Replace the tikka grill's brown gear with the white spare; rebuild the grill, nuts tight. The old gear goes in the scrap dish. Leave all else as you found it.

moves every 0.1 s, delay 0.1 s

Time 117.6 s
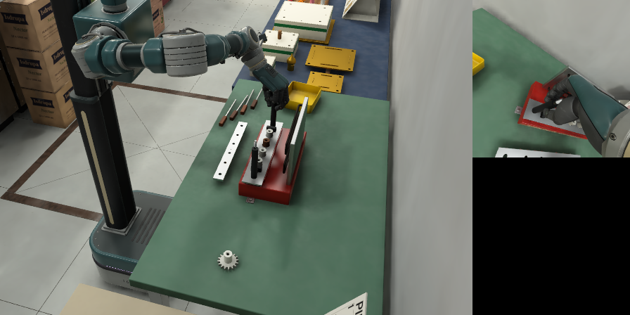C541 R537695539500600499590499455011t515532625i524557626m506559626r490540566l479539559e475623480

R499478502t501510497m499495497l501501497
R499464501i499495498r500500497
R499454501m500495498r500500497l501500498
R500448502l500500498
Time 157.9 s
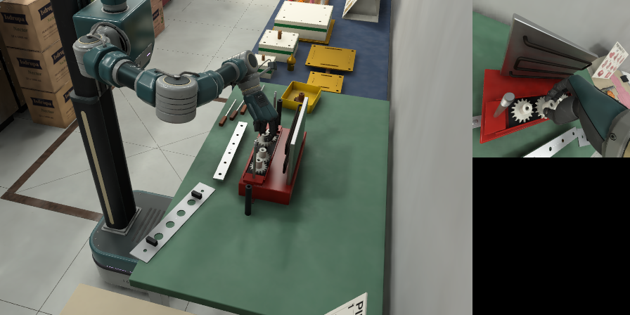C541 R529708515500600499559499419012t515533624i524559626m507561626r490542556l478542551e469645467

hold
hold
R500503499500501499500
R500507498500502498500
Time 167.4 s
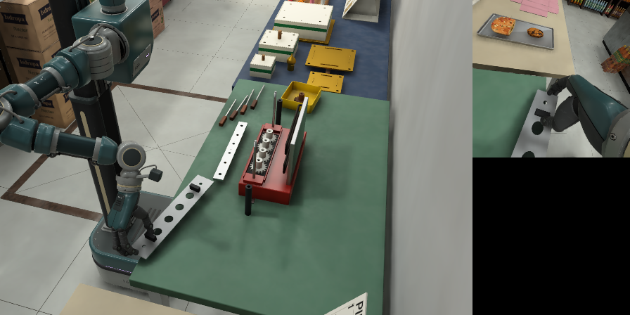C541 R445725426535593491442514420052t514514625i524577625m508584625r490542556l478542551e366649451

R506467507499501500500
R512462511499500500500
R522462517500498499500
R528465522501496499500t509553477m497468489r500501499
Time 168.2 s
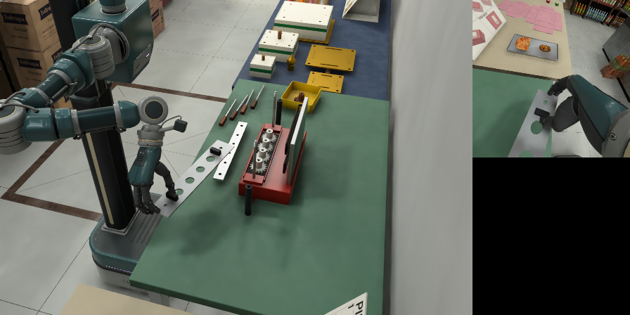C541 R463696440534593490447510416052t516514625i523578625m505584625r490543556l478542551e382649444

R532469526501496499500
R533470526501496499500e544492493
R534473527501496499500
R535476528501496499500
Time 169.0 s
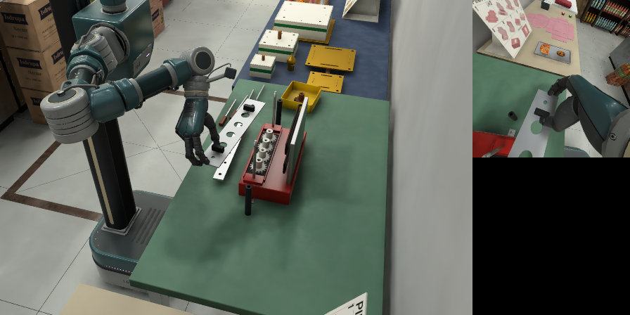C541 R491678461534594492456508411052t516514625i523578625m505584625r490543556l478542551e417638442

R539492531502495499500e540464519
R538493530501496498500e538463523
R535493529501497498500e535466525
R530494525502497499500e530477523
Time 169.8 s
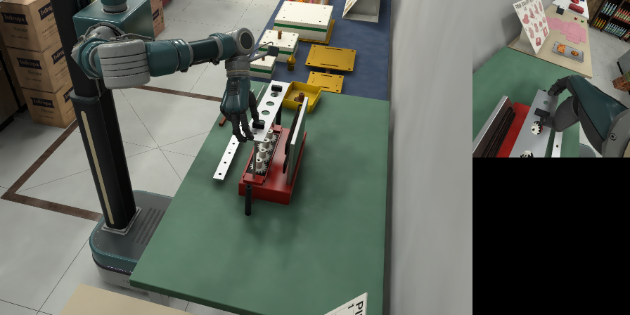C541 R516676480534594495464508407052t515514625i523578625m504584625r490543556l478542551e445616456

hold
hold
R499498502
hold
hold
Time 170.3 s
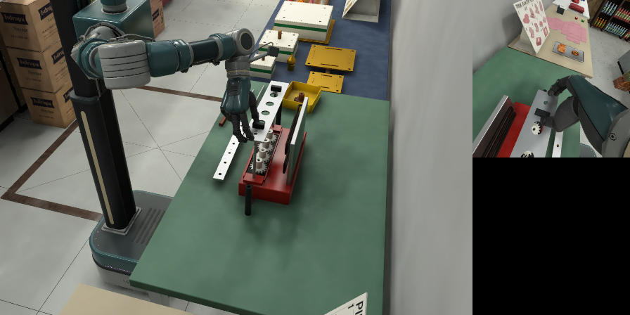C541 R516676480535594495464508407052t514514625i523578625m505584625r490543556l478542551e446616457

R498497502
hold
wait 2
R500501501501499500500
R500504500501498500500
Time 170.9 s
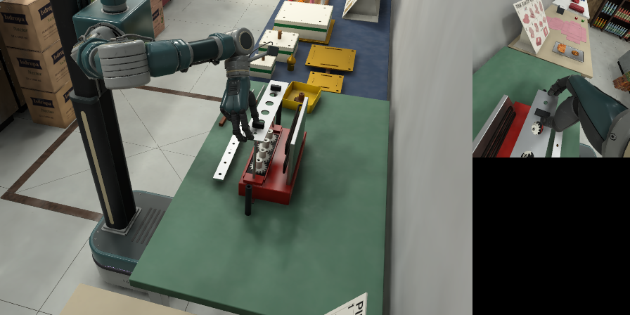C541 R516676480535594495464508407052t514514625i523578625m505584625r490543556l478542551e446616457

R500506500
R499505500502498500500
R499505500
R499505501
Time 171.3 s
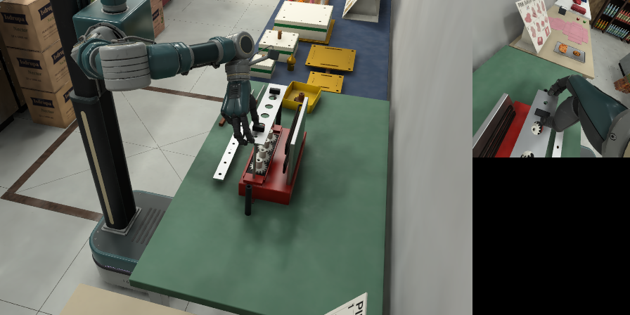C541 R516678479534594495466508406052t514514625i523578625m505584625r490543556l478542551e446618456

R499506501501500499500
R499505502
hold
R499499501
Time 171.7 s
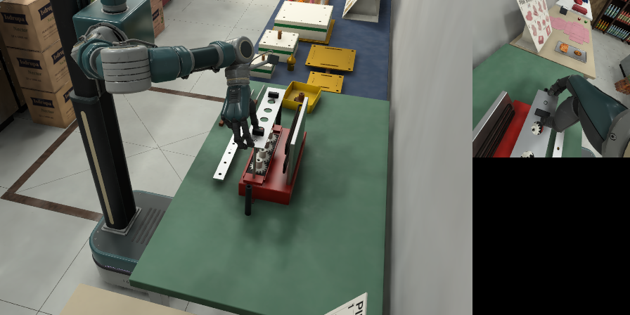C541 R516681479534594495467507406052t514514625i523578625m505584625r490543556l478542551e446619456

Rt506553478m501468490
hold
R499499502
R499502502502501499500
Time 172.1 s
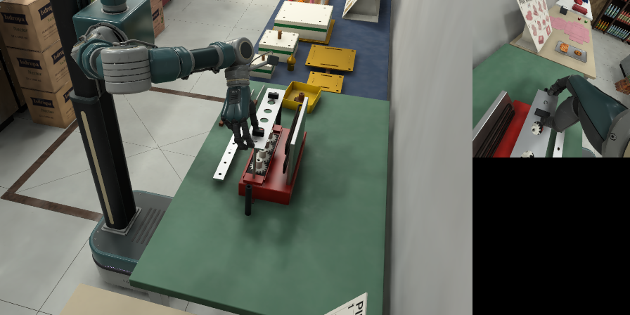C541 R516682479534594495467507406052t514514625i523578625m506584625r490543556l478542551e446619456

R499506502
R499509501
R499509502
R498505502
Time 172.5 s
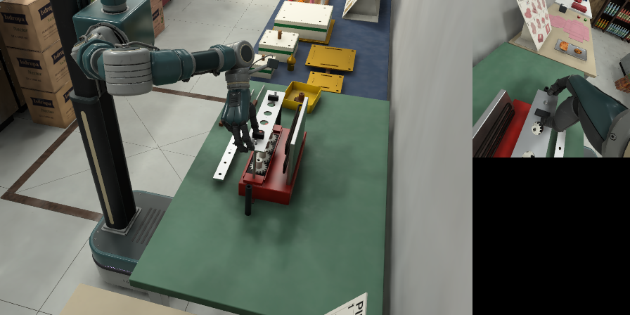C541 R517685479534594495466508406052t514514624i524577625m507584625r490543556l478542551e447620456

hold
hold
hold
R499507502
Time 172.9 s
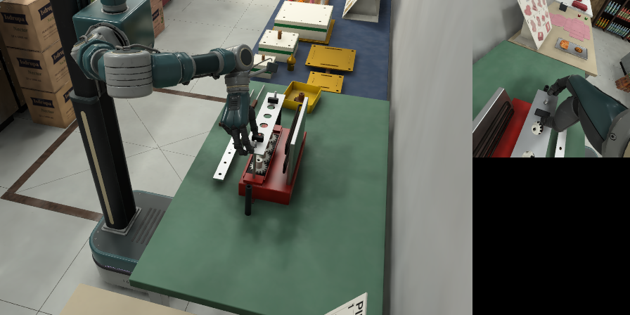C541 R516687479534594496466508406052t514514624i523578625m507584626r490543556l478542551e447621455

R499518502
R499529501500500500500
R500533502e511513503
R500534502500500499500
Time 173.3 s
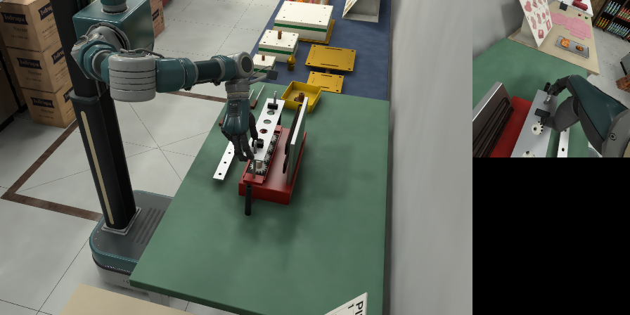C541 R517694479534594495465507406052t514514624i523578625m507584626r490543556l478542551e450624456

R499529502
R499524501
R499519501
R499515501502499499500
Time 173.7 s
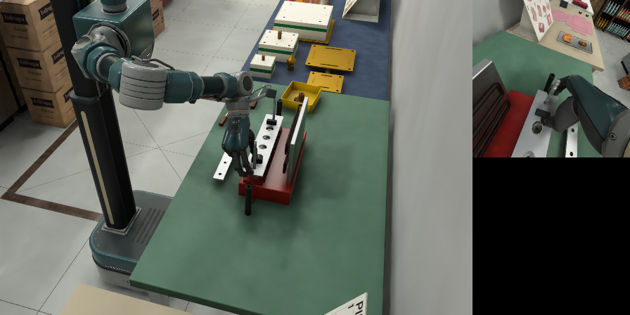C541 R517707479534594493465506406052t513514624i524577625m507584626r490543556l478542551e454630457

R499512501
R499509501503499499500t508553477
R499507502
R499503502
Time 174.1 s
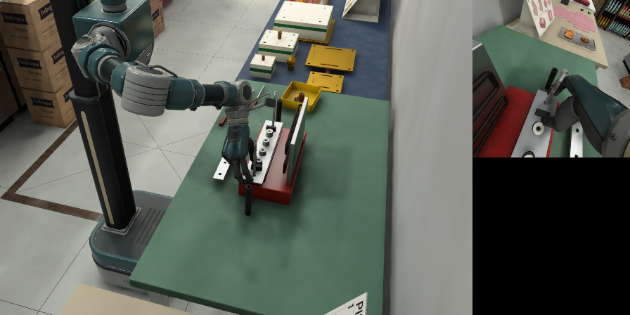C541 R517713479534594495466507406052t514514624i524578625m507584626r490543556l478542551e455633456

hold
hold
R497501501500501500500t503529494i499486498m499483497
R496500500t499500500i500499500m500499500
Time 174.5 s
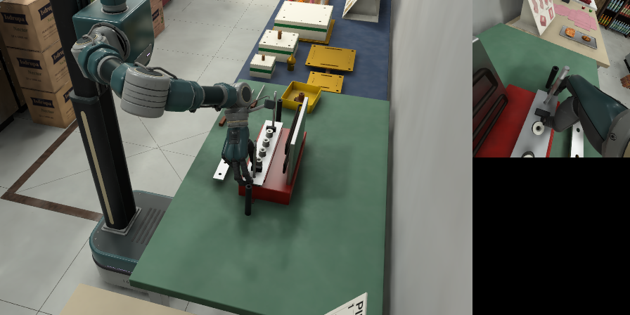C541 R517714479535594495466508406052t514514624i524578625m507584626r490543556l478542551e455633456

R496500500t500499500i500501500m500501500
Rt500499500i500502500m500501500
Rt499499500i500504500m500502500
R497499502t499498499i500505500m500503500
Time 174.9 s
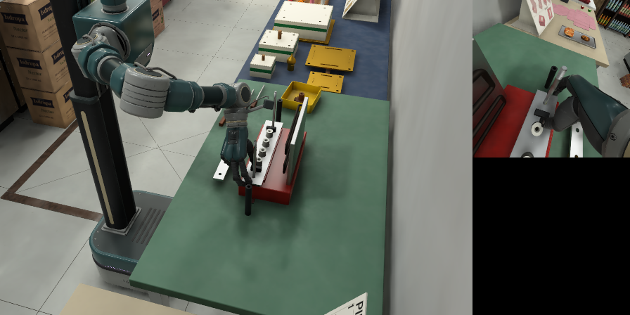C541 R516714479535594495465508407055t515512625i524577625m507586626r490543556l478542551e454634456

R494494503t499491499i499512500m500508500r500499504l500499503
R490486503500498500500t499488499i499515500r500499503
R490474500499494502500t499492500i500509500m500504500r500498507l501498506
R492467496498489504500t501500500i501500500m500499499r500499504l500499503
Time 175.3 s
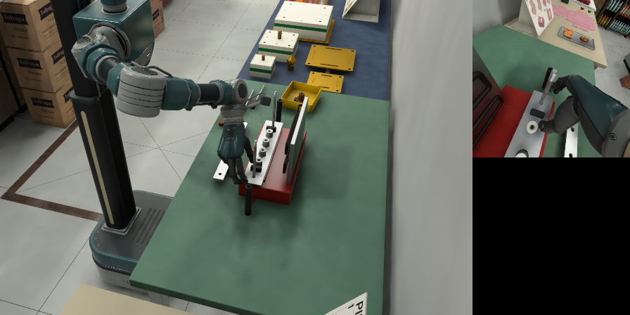C541 R513709479534594496469507405077t514501624i523592625m507594626r490541560l478540554e450631454

R497471489498482507500t501504500i500495500m500497499e477483492
R501481483497477509500m500496499r500500502l500500502
R504487479496474510500t500503500m500496500e474499488
R504490479496473510500r500500502e474508487
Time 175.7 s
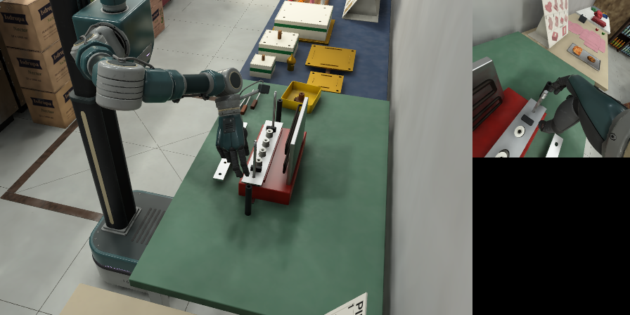C541 R512700473523597501498501400068t515505624i524587625m507590625r490541564l478540557e440626450

R504494479496473510500r500500502l501500502e475508488
R504497479496473510500m500499500e478506491
R504501479496474510500e480511491
R503503481496476509500r500500501e481514491
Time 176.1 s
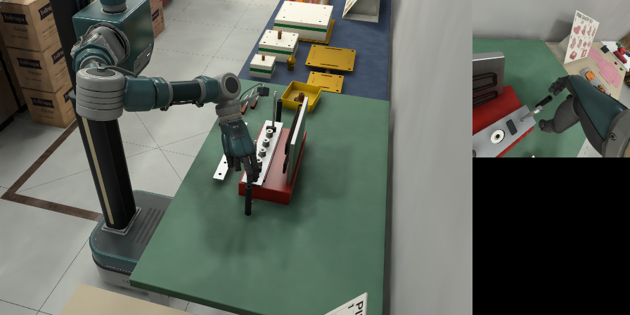C541 R514698465510600502532499405066t515506624i523587625m507588625r490541565l479540559e433628447

R502504485497481507500
R502502490498486504500
R501500495498493502500
hold
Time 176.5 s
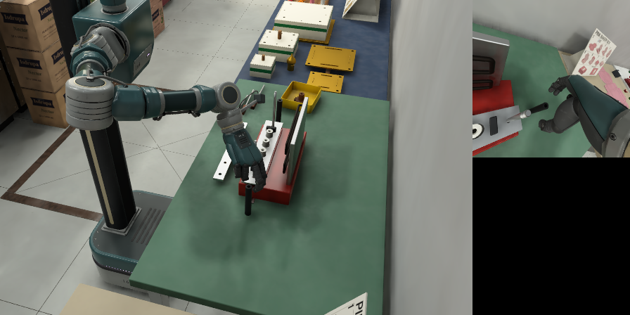C541 R514700458500600499555499416066t515506624i523587625m507588625r490541566l479540559e427632444

hold
hold
R499512501t500506500i500494500m500495500
R499524500501500500500
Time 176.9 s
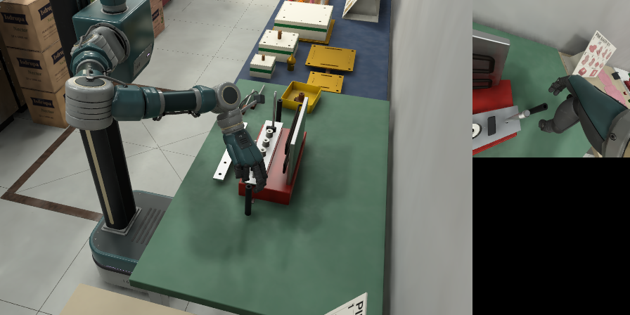C541 R514701458500600498555498416064t515507624i523586625m507587625r490541566l479540559e428633444

R499528500t500506500i500495500m500495500
R499522501t500505500i500495500m500495500
R499512501t500504500i500495500m500495500
Rt500504500i500495500m500495500
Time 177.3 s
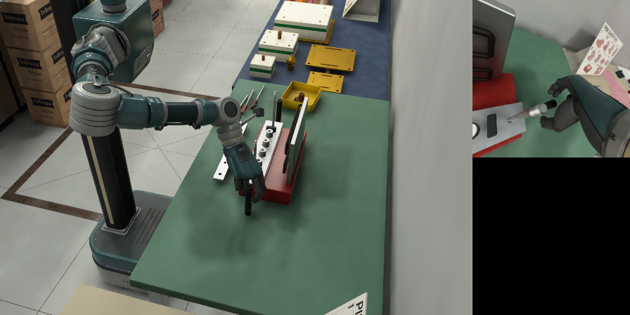C541 R514711458500600499555499416051t515514624i523580625m507581625r490541566l479540559e429636444

Rt500504500i500495500m500495500
Ri500495500m500495500
Rt500504500i500495500m500495500
Ri500495500m500495500
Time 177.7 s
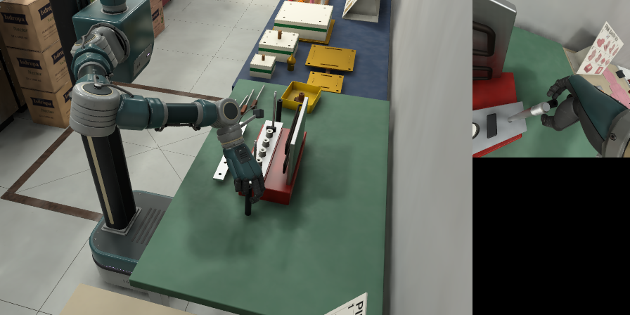C541 R514711458500600499555499416041t515518624i523573625m506574625r490541566l479540559e429636444

Rt500504500i500496500m500495500
Ri500496500m500495500
Rt500503500i500496500m500495500
Rt500503500i500496500m500495500
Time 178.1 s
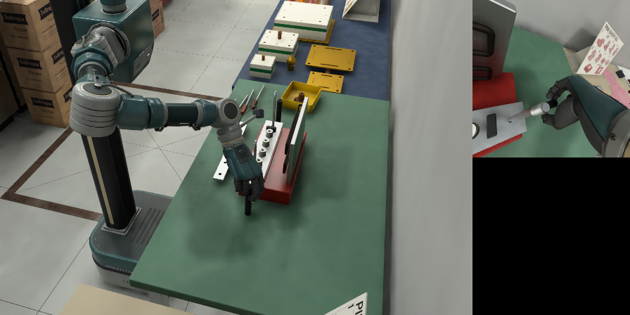C541 R514711457500600499555499416031t515522624i523568625m506568625r490541566l479540559e429636444

Rt500504500i500496500m500495500
Ri500495500m500495500
Rt499504500i500495500m500495500
Rt499504500i500495500m500495500
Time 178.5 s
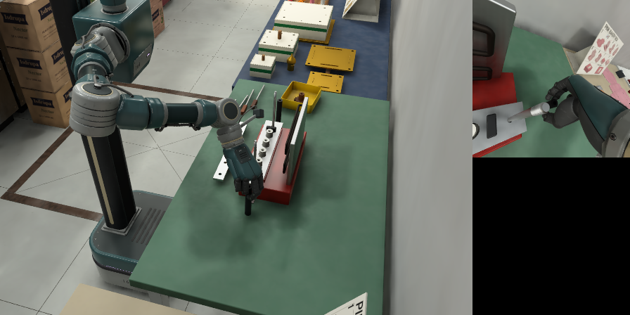C541 R514711457500600499555499416021t516526624i523562625m506562625r490541566l479540559e429636444

Rt500504500i500495500m500495500
Rt500504500i500495500m500495500
Rt500504500i500495500m500495500
Rt500499500i500494500m500500499
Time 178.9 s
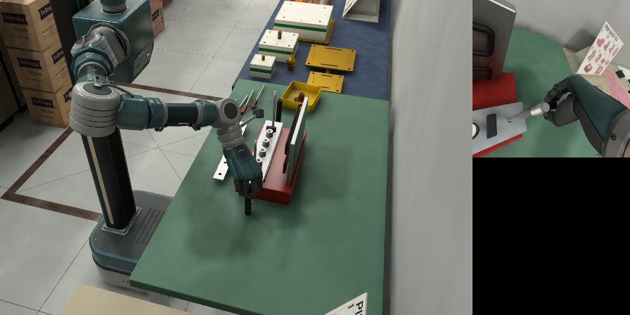C541 R514711457500600499555499416012t515529624i524557626m506556626r490541566l479540559e429636444

Rt501505499i500498499m500498499r500500499
Rt501511497i499497498m499496498r500500497l500500498
Rt501514497m499495498
R499490501t501510497r500500497l501500497
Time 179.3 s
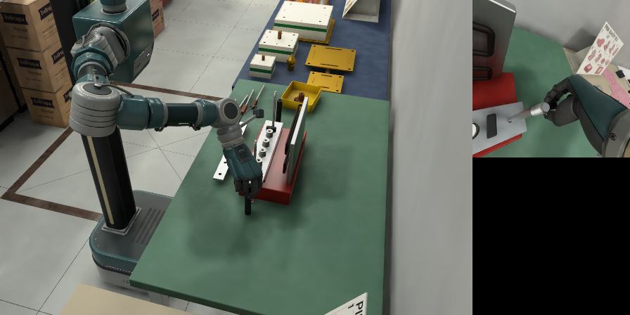C541 R514711457500600499555499416010t515531624i524555625m506556625r490541564l478540558e429636444

R499477501i499494498m500494497r500500497
R500460504500499500500t500509498l501501498
R501447508500498500500r500500497l500500498
R502440513500497500500
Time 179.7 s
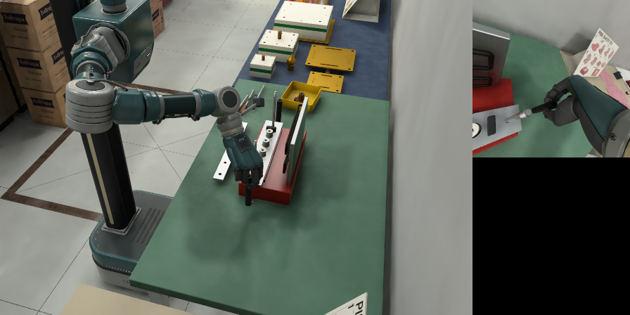C541 R514699458500600499555499417009t515531624i524555625m506555625r490540561l479540555e427634444

R503438515500497500500t500510497i498496498r500501497l500500498
R504438519500497500500
R504440523500497500500t500511497i499495498m500494498r500501497l500501498e507475509
R505445529499497500500
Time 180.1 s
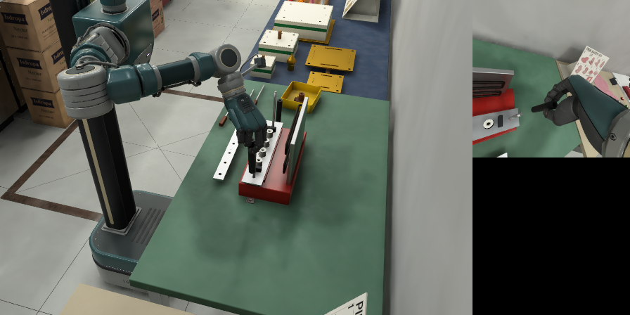C541 R516674465501600499559499419009t515531624i523555625m506555625r490541558l479540553e426626446

R506451534499497500500
R505472530r500501499l500501499
R504495522500499500500
R502507512t500512496r499501499l500501499
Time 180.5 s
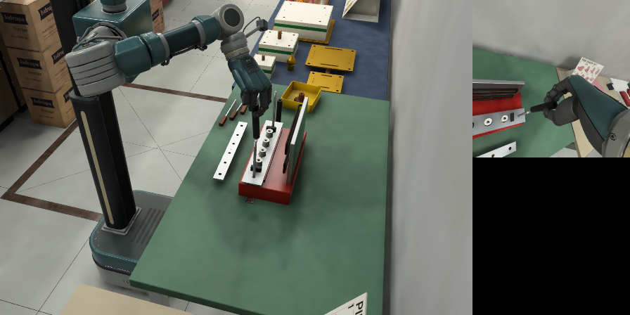C541 R518658477500600498562499421009t515531624i524555625m507556626r490542556l478541552e432616451

R500505505i498494498m499493496
hold
Rt500512497r500501500
Rt500513496
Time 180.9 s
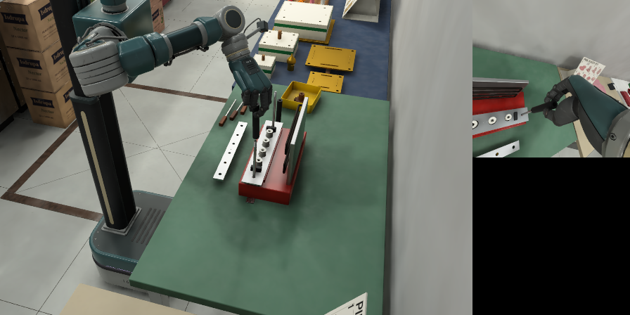C541 R518660478500600499562499421009t515531624i524555625m506555625r490543556l478542551e434616451

R500502499500499502500m500493497
R501505497500499504500t501514496
R501507497
R500507499499500501500
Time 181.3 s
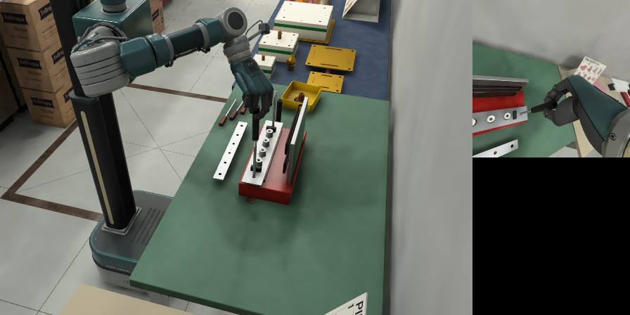C541 R519661477497600499563501422009t515532624i524555625m506555625r490543556l478542551e434616451

R499505501
hold
hold
R499503502
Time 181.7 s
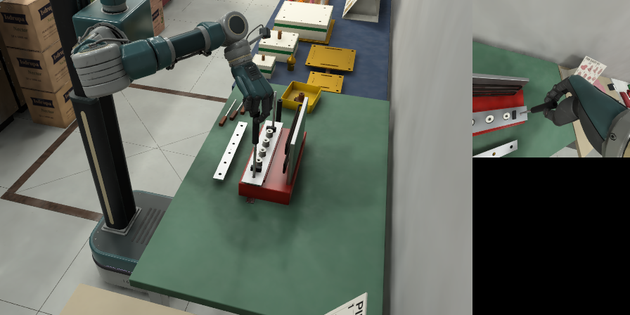C541 R519663477497600498563501422009t515532624i524555625m507555625r490543556l478542551e435617451

R499508501
R500511501
R500511501
R499507502
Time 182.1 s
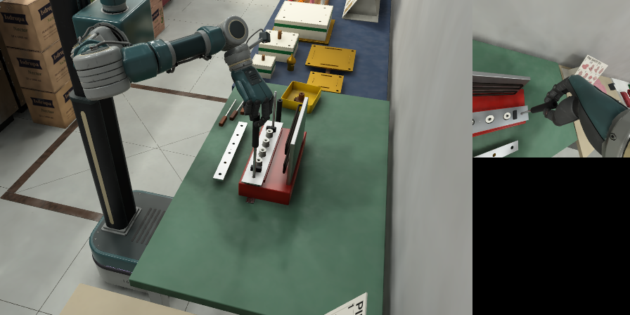C541 R519667477497600498563501422009t515532624i524555625m507555625r490543556l478542551e435618451

hold
hold
hold
R500511501e501502500
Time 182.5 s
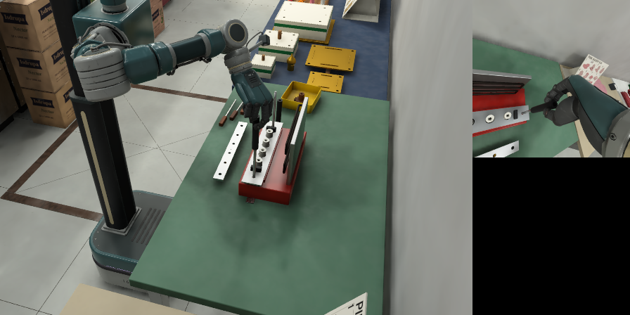C541 R519668477497600498563501422009t515532624i524555625m507555625r490543556l478542551e435619451

R500524501e502506499
R500536501
R500541502
R499542502
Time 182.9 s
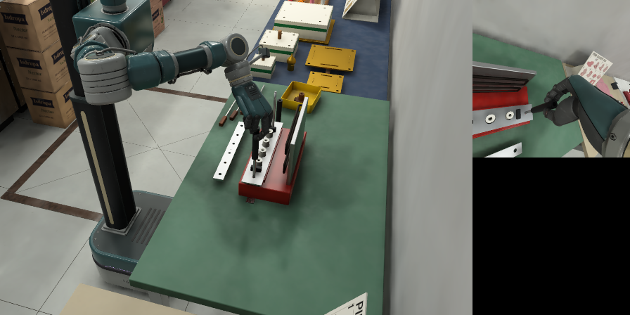C541 R519679477497600498563501422009t515532624i524555625m507555625r490543556l478542551e436621450

R499538501
R499528501
R499517502
R499508502
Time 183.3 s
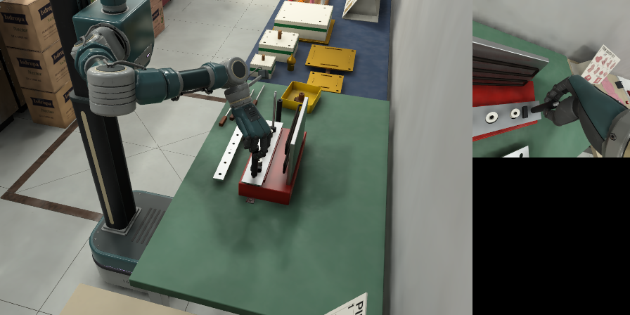C541 R519694477497600498563501422009t515532624i524555625m507555625r490543556l478542551e439628449

hold
hold
hold
R500500501499501500500t500510497i499495498m499494497
Rt500503499i500498499m500498499
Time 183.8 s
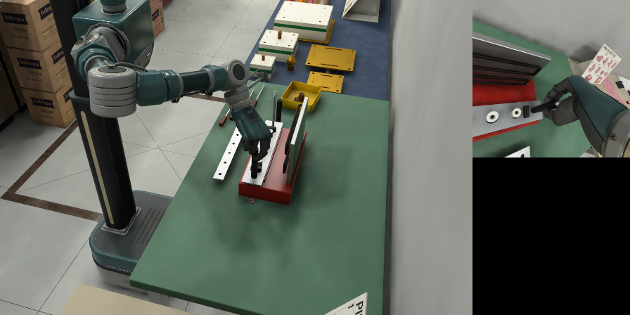C541 R519695477497600498563500422009t515532624i524555625m507555625r490543556l478542551e439628449

Rt500499500i500501500m500501500
R499500501t500499500i500502500m500502500
Rt500499500i500502500m500502500
Rt500498500i500503500m500503500
Rt500494500i500508500m500507500r500499501l500499501
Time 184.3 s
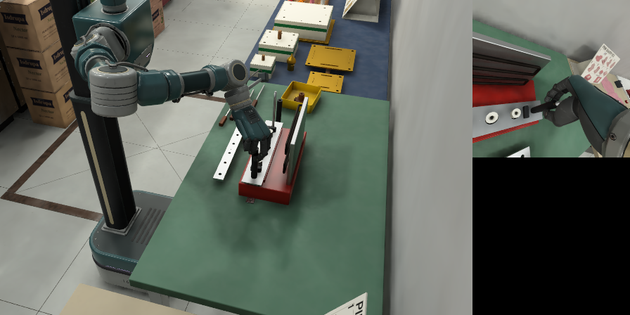C541 R519695477497600497562500421013t515530624i524557625m506557625r490543556l478542551e440628449

R499497501t500489500i500514500m500514500r500500503l500500503
R500485502t500489500i500514500m500514500r500499505l500499504
R501470504500499500500t500494500m500510500r500497505l501498506e496487502
R503458514500498500500t500499500r500498505e500480506
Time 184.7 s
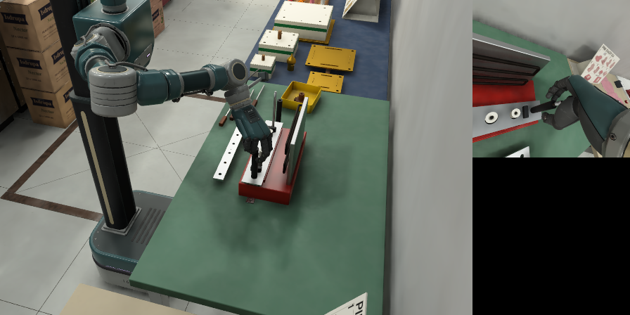C541 R519691477497600498562500422038t515519624i524572625m506572625r490542560l478541554e439626450

R506456526500497499500r500499504l501500502e508479510
R512468544500495499500l500500502e522481517
R517485559500492500500r500500502e535484525
R519495567500491500500r500500502e541489530
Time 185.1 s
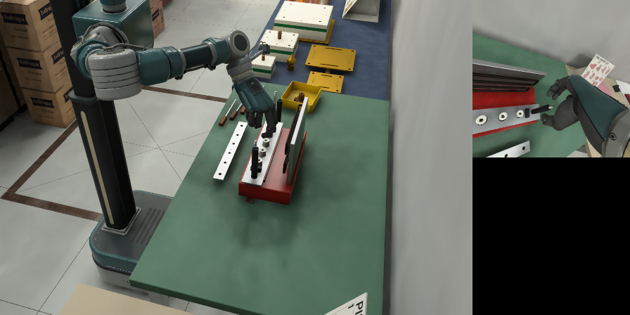C541 R522677487498600498565499424041t515519624i524574625m506575625r490540564l478540558e443619454

R518497568501492499500l501499501e540491533
R517499567501492499500e539493536
R517501566501491499500e538495539
R518505566501491499500
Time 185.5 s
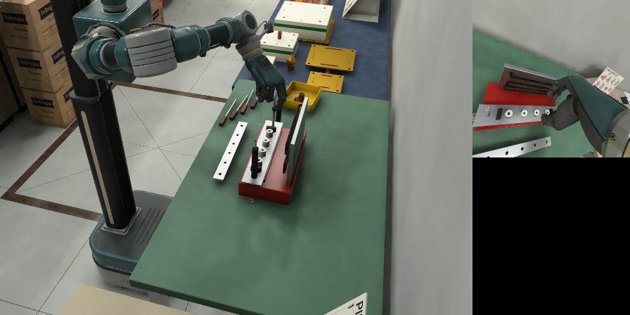C541 R530676515499600498574499433040t515519624i524574625m506575625r490540566l479539560e461614468

R517512565501491499500
R516522562500491499500
R515531558500491499500
R513539551501491499500
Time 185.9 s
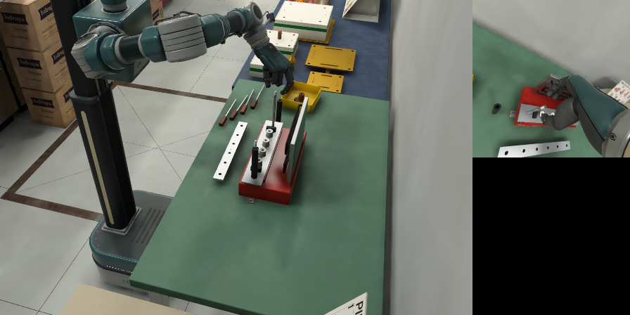C541 R538681542500600498582499443040t515519624i524574625m506575625r490540566l479539560e476616486

R511543543501492499500
R508536532501494499500
R505525522500495499500
R502512511
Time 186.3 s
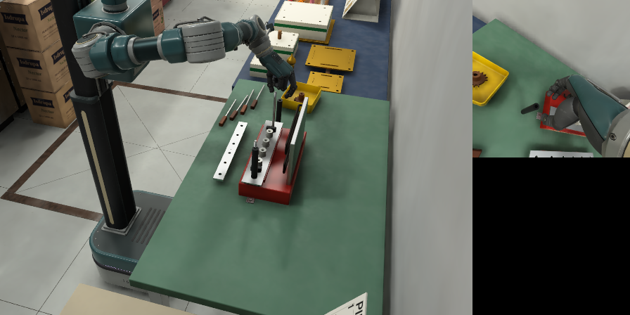C541 R543697560500600499588499453040t515519624i524574625m506575625r490540566l479539560e485625500

R500504504
hold
hold
hold
R499513500t500503500i500498500m500497500
